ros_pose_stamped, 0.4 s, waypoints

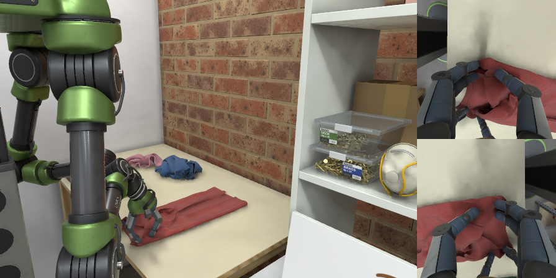R 258 -59 24, 0 0 -100, -99 17 0, 27, tips 0 -23 145, 12 22 146, -12 22 147. L 260 79 24, 0 0 -100, 98 17 0, 28, tips 0 23 145, 12 -22 146, -12 -22 146. Base. Camera -131 -867 587, 61 75 -27, 78 -63 0
right_pose: {position: {x: 0.2579, y: -0.0588, z: 0.0239}, orientation: {x: -0.643, y: 0.766, z: 0.002, w: 0.000}}
right_gripper: {position: 0.0274}
right_thumb: {thumb_x: 0.0000, thumb_y: -0.0227, thumb_z: 0.1451}
right_index: {index_x: 0.0115, index_y: 0.0217, index_z: 0.1462}
right_middle: {middle_x: -0.0115, middle_y: 0.0220, middle_z: 0.1467}
left_pose: {position: {x: 0.2595, y: 0.0790, z: 0.0236}, orientation: {x: -0.643, y: -0.766, z: 0.000, w: 0.000}}
left_gripper: {position: 0.0278}
left_thumb: {thumb_x: 0.0000, thumb_y: 0.0232, thumb_z: 0.1450}
left_index: {index_x: 0.0115, index_y: -0.0218, index_z: 0.1465}
left_middle: {middle_x: -0.0115, middle_y: -0.0216, middle_z: 0.1463}
base: {forward: 0.0000, left: 0.0000, turn_left: 0.000}

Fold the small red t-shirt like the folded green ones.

right_pose: {position: {x: 0.2578, y: -0.0590, z: 0.0186}, orientation: {x: -0.640, y: 0.768, z: -0.001, w: 0.004}}
right_gripper: {position: 0.0276}
right_thumb: {thumb_x: 0.0000, thumb_y: -0.0221, thumb_z: 0.1451}
right_index: {index_x: 0.0115, index_y: 0.0222, index_z: 0.1466}
right_middle: {middle_x: -0.0115, middle_y: 0.0221, middle_z: 0.1466}
left_pose: {position: {x: 0.2592, y: 0.0783, z: 0.0189}, orientation: {x: -0.642, y: -0.767, z: 0.001, w: 0.000}}
left_thumb: {thumb_x: 0.0000, thumb_y: 0.0244, thumb_z: 0.1452}
left_index: {index_x: 0.0115, index_y: -0.0224, index_z: 0.1465}
left_middle: {middle_x: -0.0115, middle_y: -0.0220, middle_z: 0.1464}
base: {forward: 0.0003, left: 0.0010, turn_left: 0.000}
